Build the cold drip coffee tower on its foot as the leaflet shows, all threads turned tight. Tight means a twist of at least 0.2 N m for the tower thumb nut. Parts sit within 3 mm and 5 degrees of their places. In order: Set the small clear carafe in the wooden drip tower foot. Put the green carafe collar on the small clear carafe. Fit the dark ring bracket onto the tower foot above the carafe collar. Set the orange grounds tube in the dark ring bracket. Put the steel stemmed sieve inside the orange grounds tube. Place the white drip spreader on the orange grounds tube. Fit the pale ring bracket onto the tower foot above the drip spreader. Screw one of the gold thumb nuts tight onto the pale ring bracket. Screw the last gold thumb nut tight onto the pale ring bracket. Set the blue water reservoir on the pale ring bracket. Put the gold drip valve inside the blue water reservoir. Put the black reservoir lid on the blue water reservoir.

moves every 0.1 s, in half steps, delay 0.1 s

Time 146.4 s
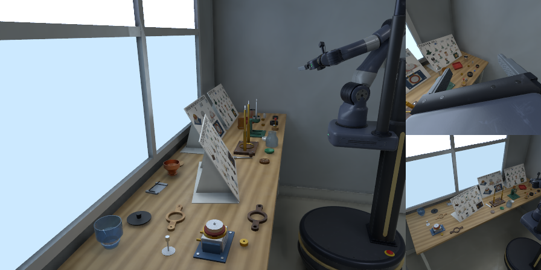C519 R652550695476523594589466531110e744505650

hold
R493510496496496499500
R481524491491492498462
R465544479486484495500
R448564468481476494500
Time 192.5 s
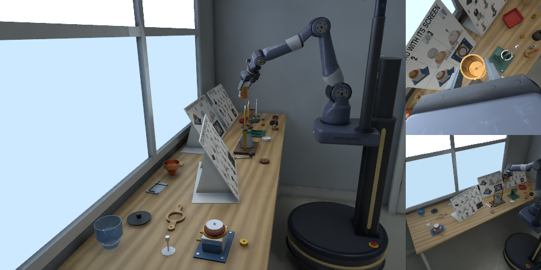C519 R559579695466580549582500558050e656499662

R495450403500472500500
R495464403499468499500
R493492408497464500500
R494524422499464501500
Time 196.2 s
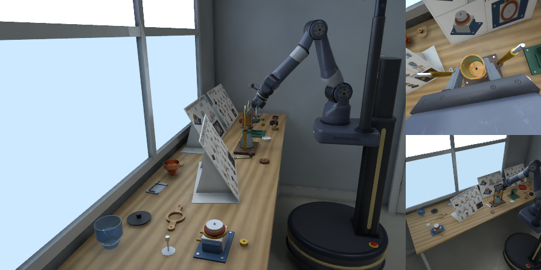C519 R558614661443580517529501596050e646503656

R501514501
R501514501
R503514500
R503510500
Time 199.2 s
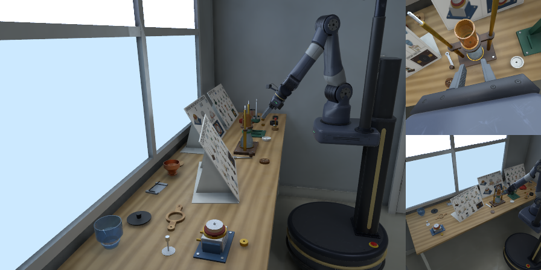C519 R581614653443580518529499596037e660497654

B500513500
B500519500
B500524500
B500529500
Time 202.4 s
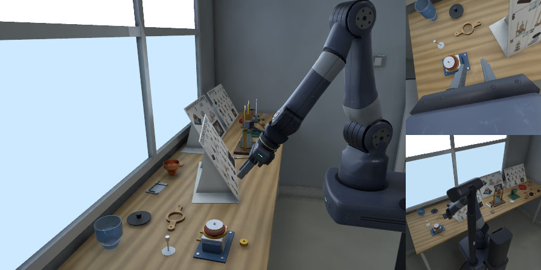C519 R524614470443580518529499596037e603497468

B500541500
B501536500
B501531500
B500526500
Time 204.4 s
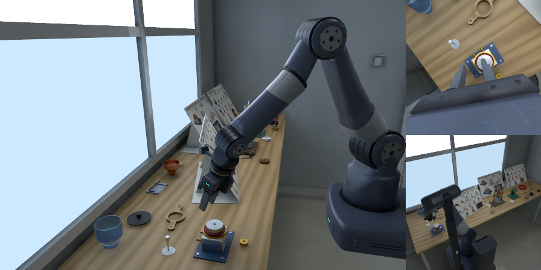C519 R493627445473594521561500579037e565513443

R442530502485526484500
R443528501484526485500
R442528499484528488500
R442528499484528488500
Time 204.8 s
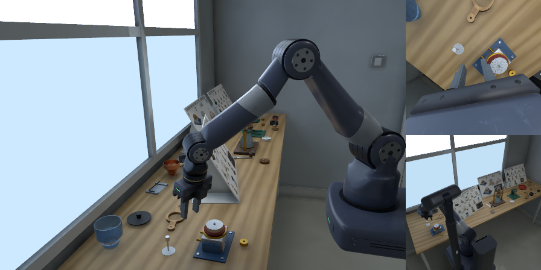C519 R481633445487598515574500568037e555522445

R443528501482526490500
R448526499484524491500
R459520498487518494500
R472512499490512496500
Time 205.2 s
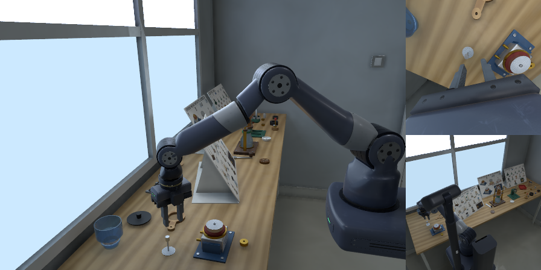C519 R467640444499600503587500550037e541540448

R486504501494508498500
hold
hold
hold
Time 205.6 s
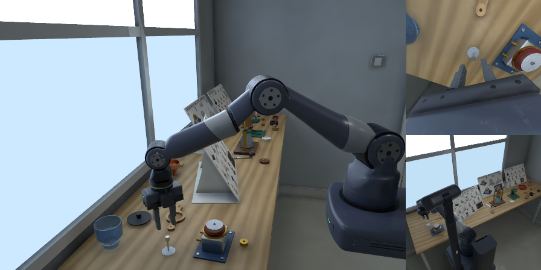C519 R464641444501600500589499546037e540544449

hold
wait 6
R503514500
R503530500500498503500
R501540499
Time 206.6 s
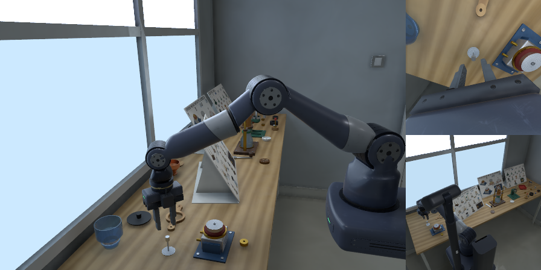C519 R465643444500600500589500546037e539545449

R501538499
R503534500
R503524500
R503512500500500500500
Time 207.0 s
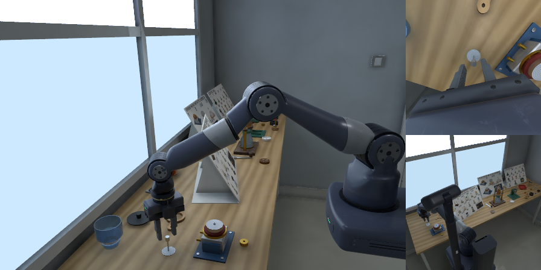C519 R465651444499600500588500547037e537549448

hold
hold
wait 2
R501498501500500500463
hold
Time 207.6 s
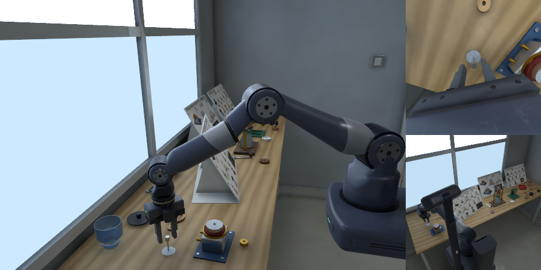C519 R465653444500600500588500547037e537549448

hold
hold
hold
hold
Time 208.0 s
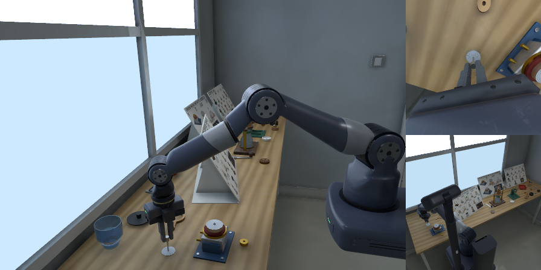C519 R465653444500600500588500547012e537549448

hold
hold
R503482503
R506462502
R517440505
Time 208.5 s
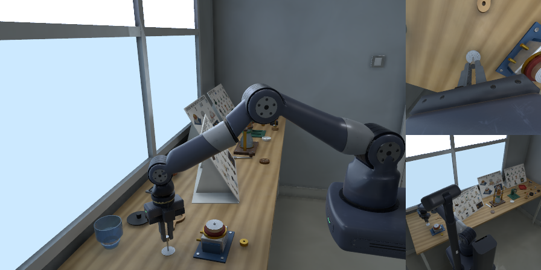C519 R465650444500600500588500547011e538547448

R532428509
R543418514
R549414517
R552412517
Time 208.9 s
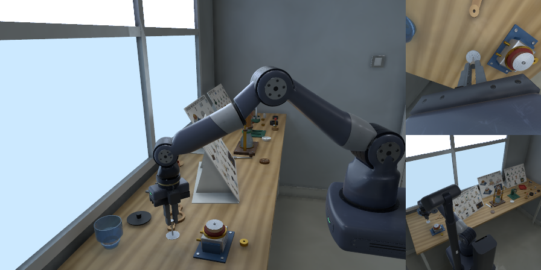C519 R472634446499600500588501547011e547531450

R555412516
R552414517
R551416515
R546424514
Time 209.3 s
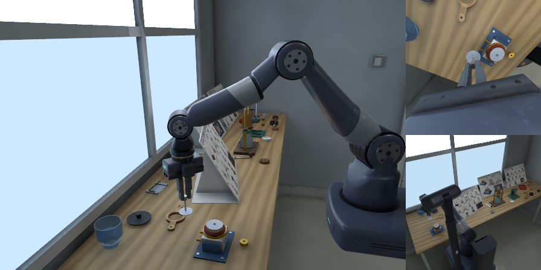C519 R483616449499600500588501547011e560517451

R540436512
R527454508
R519470506
R510484504
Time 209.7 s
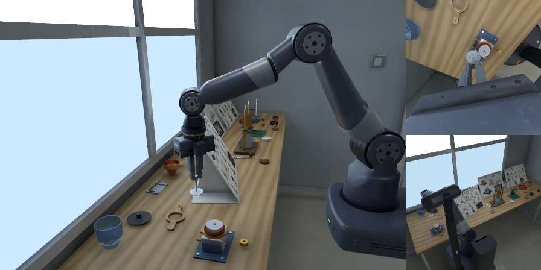C519 R490603451499600500588500547011e568510452

hold
R501498501
hold
hold
B500497500
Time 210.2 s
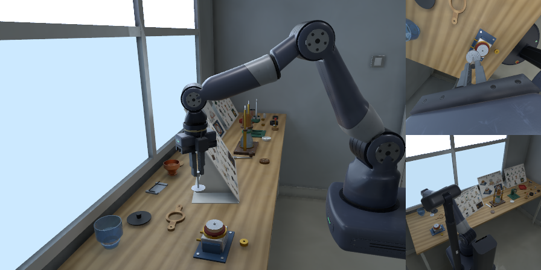C519 R490602452500600500588500547011e568510452

B499492500
B498487500
B497481500
B497475499
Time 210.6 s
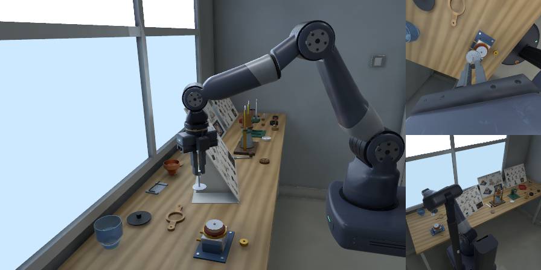C519 R492602455500600500588500547011e571510457

B497469499
B496464500
B495459500
B494455499
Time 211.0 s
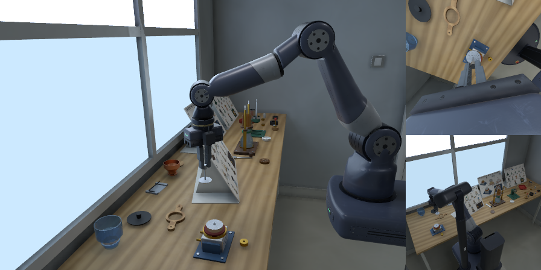C519 R497603467500600500588500547011e575510467

B494451499
B493447499
B493443499
B493438499
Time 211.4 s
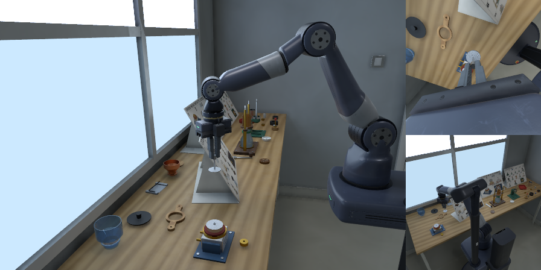C519 R507603489500600500589500546011e587510493

B492437499
B492434499
B492432499
B491430499
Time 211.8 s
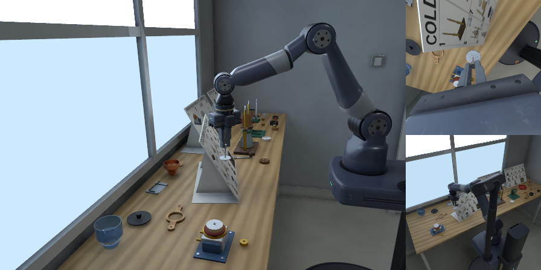C519 R519602516500600500589500546011e598510519

B491428499
B491426499
B491427499
B491427499
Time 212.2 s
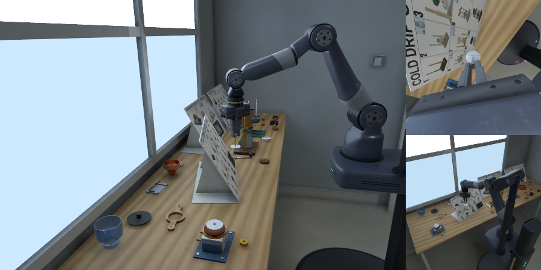C519 R532602545500600500589500546011e612510549

B491427499
B491429499
B491429499
B492432499
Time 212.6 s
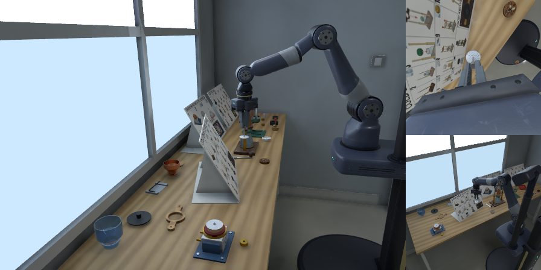C519 R544603571500600500589500546011e622510571

B492432499
B492436499
B493439499
B493443499
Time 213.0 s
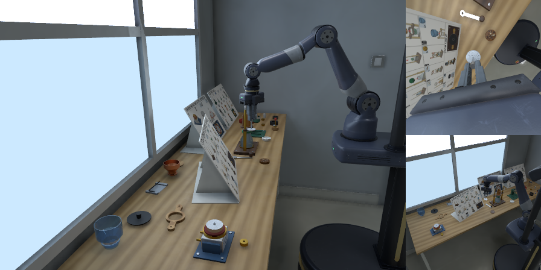C519 R558602602500600500589500545011e637510604

B493447500
B494450500
B495455499
B495460499
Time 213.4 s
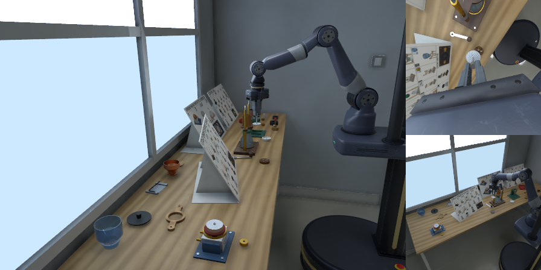C519 R568602623500600500589500545011e647510624

B495464500
B496469500
B497474499
B498480499
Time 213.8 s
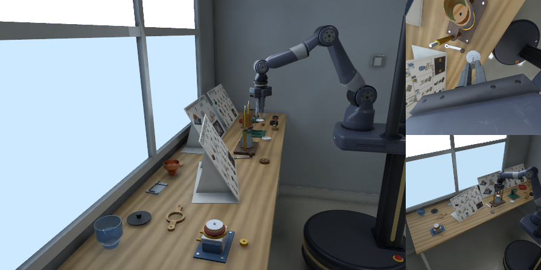C519 R574602637500600500589500545011e653510637

B498486500
B499491500
hold
hold
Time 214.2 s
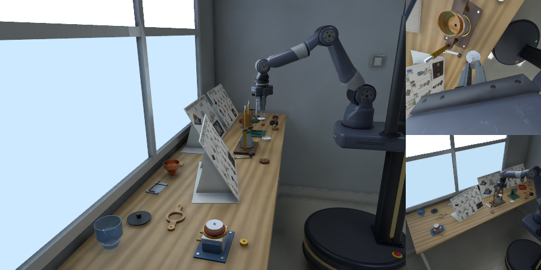C519 R576602642500600500589500545011e654510641

hold
hold
hold
R496484507
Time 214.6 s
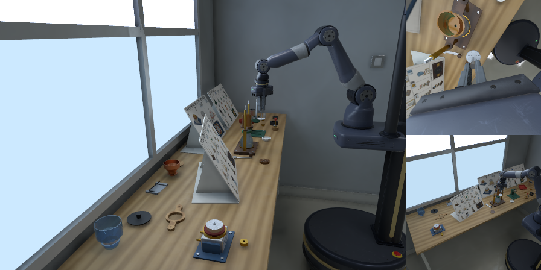C519 R576602642500600500589500545011e654510641

R490468518
R474460536
R461464551500498500500
R455486559
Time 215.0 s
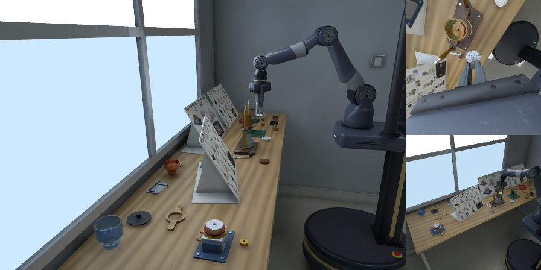C519 R572596647500600500589500545011e652512644

R457504555
R466510545
R480506528
R491502513500498500500
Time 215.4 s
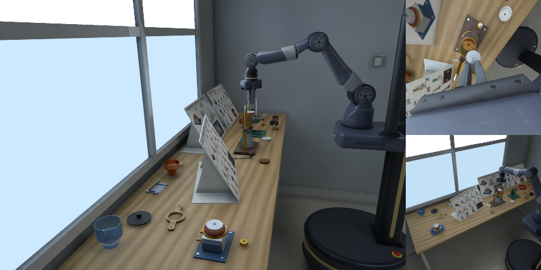C519 R563596658500600500589500546011e645519648

hold
hold
hold
hold
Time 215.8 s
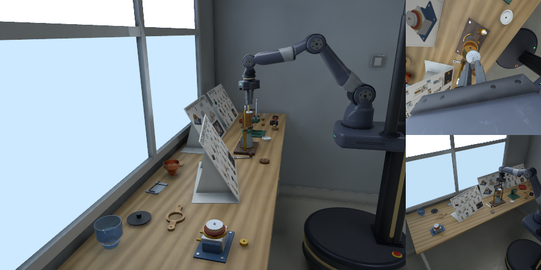C519 R562597659500600500588500547011e644519648

hold
R506498500
hold
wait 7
R495502503
